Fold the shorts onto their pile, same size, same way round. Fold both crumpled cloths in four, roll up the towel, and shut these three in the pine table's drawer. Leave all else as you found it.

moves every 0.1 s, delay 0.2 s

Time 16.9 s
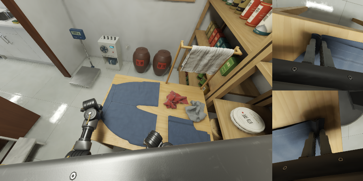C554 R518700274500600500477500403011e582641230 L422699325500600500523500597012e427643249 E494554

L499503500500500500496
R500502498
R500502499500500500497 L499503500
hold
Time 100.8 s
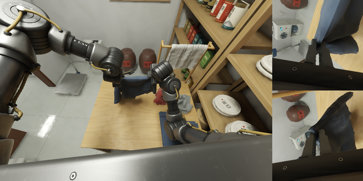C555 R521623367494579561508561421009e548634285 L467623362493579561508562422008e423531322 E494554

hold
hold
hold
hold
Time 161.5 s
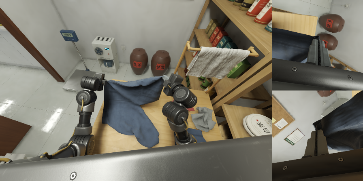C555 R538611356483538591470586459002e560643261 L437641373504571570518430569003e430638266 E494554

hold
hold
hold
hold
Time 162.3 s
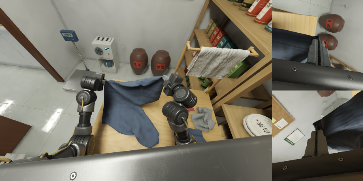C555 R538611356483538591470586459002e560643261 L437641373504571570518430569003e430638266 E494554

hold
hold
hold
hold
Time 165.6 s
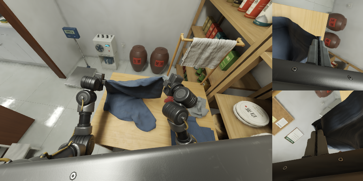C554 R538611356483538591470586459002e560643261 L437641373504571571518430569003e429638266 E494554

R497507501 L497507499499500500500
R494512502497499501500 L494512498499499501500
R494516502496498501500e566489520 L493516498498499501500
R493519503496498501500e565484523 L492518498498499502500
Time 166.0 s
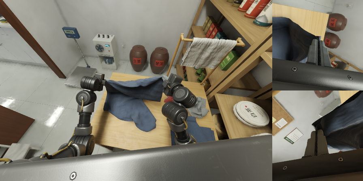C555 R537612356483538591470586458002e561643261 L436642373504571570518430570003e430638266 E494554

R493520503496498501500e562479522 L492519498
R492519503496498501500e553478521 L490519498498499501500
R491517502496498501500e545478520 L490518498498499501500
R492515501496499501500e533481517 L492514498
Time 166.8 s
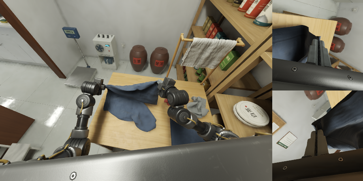C555 R532625358480546586470581450002e597632274 L431654372500574567518434573003e424639262 E494554

hold
L499500500
hold
hold
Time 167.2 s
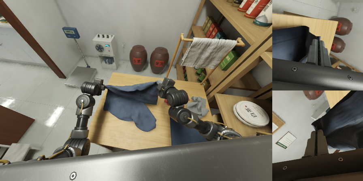C555 R532626358480546586470581449002e598631275 L430655372500574567519434573003e424639262 E494554

hold
hold
hold
hold
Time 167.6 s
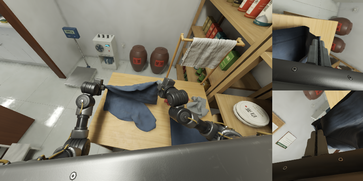C555 R532626358479546586470581449002e598631275 L430655372500574567519434573003e424639262 E494554

R499497499 L499497500
R497493499500499501500 L497494501500499501500
R494488500501499502500 L495489502501499501500
R493485501502499502500 L492487502
R491484500502499502500 L492485502502500501500
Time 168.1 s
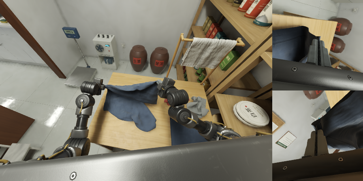C554 R532624358479546586470581449002e597631275 L430653372499574567519434573003e424639262 E494554

R491483500502499502500 L492484502502499501500
R491483500502499502500 L492485502502499502500
R492484500502499502500e459513494 L491485502
R493487500e460513494 L493488502501500501500
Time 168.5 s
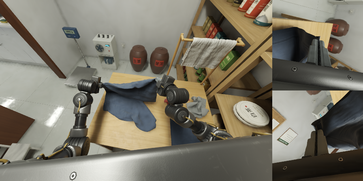C554 R528617358476543587468581451002e586636275 L426647373498572569519432571003e423638264 E494554

R495490500501500502500e466509493 L495490501
Re481505495 L497495500501499501500
R500498500
hold
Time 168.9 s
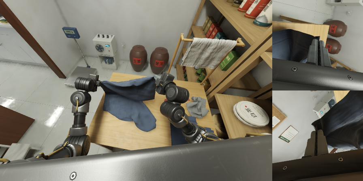C555 R526613358474541587466581452002e574639272 L424644373497571570520432570003e424638265 E494554

hold
hold
hold
hold
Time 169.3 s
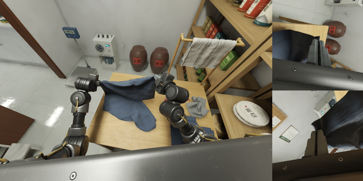C555 R526613358474541588466581452002e573640272 L424643373496571570520431570003e422638265 E494554

L500500500
B493500500
B478500500
B462500500
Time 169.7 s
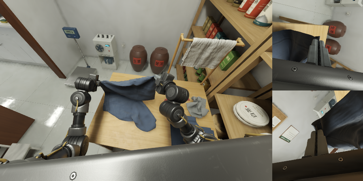C555 R526613358474541588466581452002e573640272 L424644373496571570520432570003e422638265 E494554

B454500501
B457500501
B467500501
B484500500
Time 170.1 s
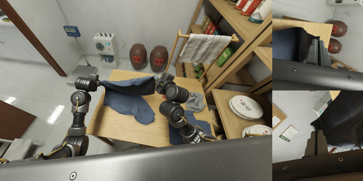C554 R526613359474541588466581452002e572640275 L424643374496571571520431570003e422638268 E494554

hold
hold
hold
hold
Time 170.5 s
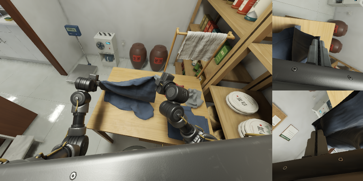C555 R526614358474541587466581452002e573640271 L424644373496571570520432570003e422638264 E494554

hold
L500499499
hold
hold
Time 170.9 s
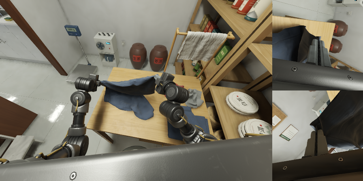C554 R526613359474541588466581452002e572640273 L424643374496571571520431570003e422638266 E494554

hold
hold
hold
hold
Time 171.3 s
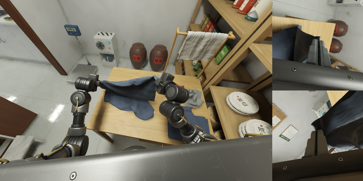C555 R526613358474541588466581452002e573640272 L424644374496571570520432570003e422638265 E494554

hold
R500503500e515496505 L500503500
R500506500499500500500e531490511 L500506499
R501511500e548482518 L500510499
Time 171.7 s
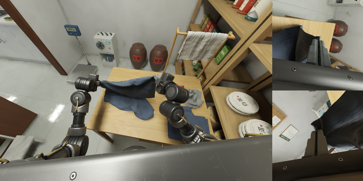C555 R526613358474541588466581452002e573640272 L424644373496571570520432570003e422638265 E494554

R501515501498499499500e553477520 L501513500
R501518501497499499500e550476518 L500516500
R500518501e542477514 L500517500
R499517499497500500500e533480510 L500517499
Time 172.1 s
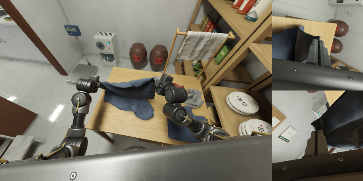C555 R526619359475543587467580450002e591632279 L424648374496571570520432570003e420638263 E494554

R500517499497500500500e525484507 L500516499501501500500
R500514499e517488505 L500512500
R500511499498499499500e512493503 L500509500
Re506496502 L500504500
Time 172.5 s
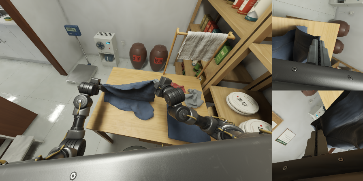C554 R526625359475546585467579448002e600627281 L424654374496570571520431570003e419639261 E494554

hold
R499500499
hold
R500500500 L500500500
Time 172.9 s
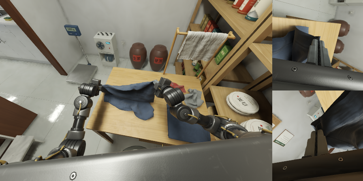C555 R526627359475547585468579447002e603625282 L424655374497570571520431569003e419639260 E494554

hold
hold
hold
hold
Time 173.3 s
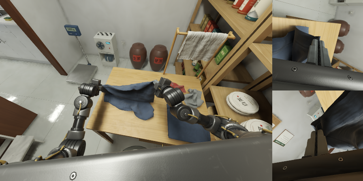C555 R526627359475547585468579447002e603625282 L424656374497570571520431569003e419639260 E494554

hold
hold
hold
hold
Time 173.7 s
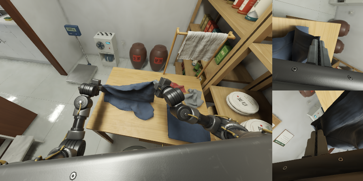C555 R526627359475547585468579447002e603625282 L424656374497570571520431569003e419639260 E494554

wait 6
Re490511487
Re481521475
Re474526468
R500499500e471525468
R500499500e468523469
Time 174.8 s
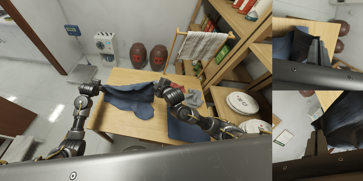C555 R526627359475547584468578447002e600629278 L424656374497570571520431569003e419639260 E494554

Re464522469
Re461519470
Re458517471
Re455514473
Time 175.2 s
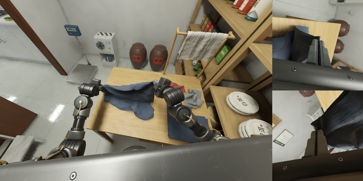C555 R526627359475547584469579447002e588638266 L424656374497570571520431569003e419639260 E494554

Re452512475
Re451509478
R501502499499501500500 L501501498499500499500
R502505499498501499500 L501503496497500499500
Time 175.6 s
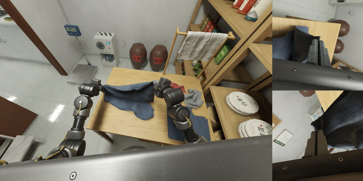C554 R526627359475547585469579447002e572643256 L424656374497570571520431569003e419639260 E494554

R505509498495501498500 L503507492495500499500
R507513497493500498500 L504509489494500500500
R508517495490500497500 L506513484492500500500
R508521494489501496500e488500502 L506515481491500499500
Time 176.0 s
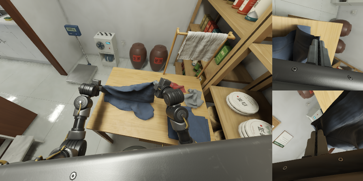C554 R527629359477551583469577444002e564644253 L425657372498573568520434572003e421640260 E494554

R509523493488501495500e459501497 L507517479490500499500
R509524493487501495500e449499496 L506518479489500498500
R508522493488501495500e463498499 L505516481490500499500
R507519494489501496500e484498502 L505513484492500499500
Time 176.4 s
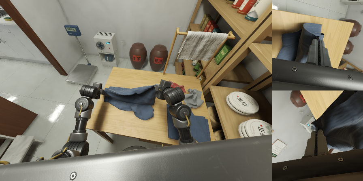C555 R530636357480561576472571435002e559644253 L427662366498579561519441578003e423640258 E494554

R508514496492501497500e497499503 L505510488494500500500
R505509497495500498500 L504507491495500500500
R502505498497500499500
L500502497
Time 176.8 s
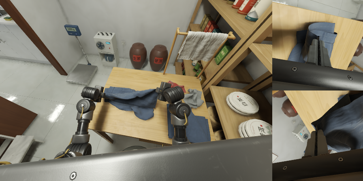C555 R533644355484573567475562426002e549644253 L429668359499586551519450584003e427641256 E494554

hold
hold
hold
hold
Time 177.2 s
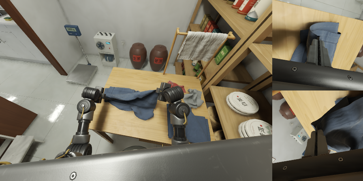C555 R534645354485574565475561425002e549644253 L430669358499587549519451585003e427641256 E494554

hold
hold
B503500500
B513500500
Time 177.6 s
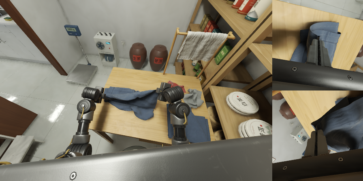C555 R534645354485574565475561425002e549644253 L430669358499587550519451585003e427641256 E494554

B527500499
R500502503 B542500499
B553500498
B561500498
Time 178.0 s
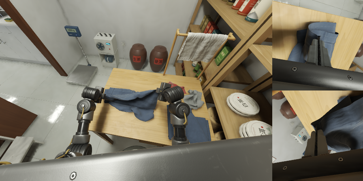C554 R534644355485574566475562425002e549644258 L430668359499586550519451585003e427641260 E494554

B565500498
B565500498
B559500498
B552500498
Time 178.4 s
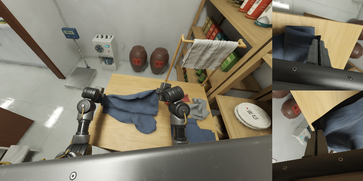C555 R534645354485574565475561425002e549644253 L430669358499587550519451585003e427641256 E494554

B541500498
B528500499
hold
hold
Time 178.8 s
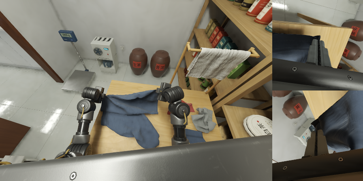C555 R534645354485575565476561424002e549644253 L430669357499587549519452586003e427641256 E494554

hold
L500498498
hold
hold
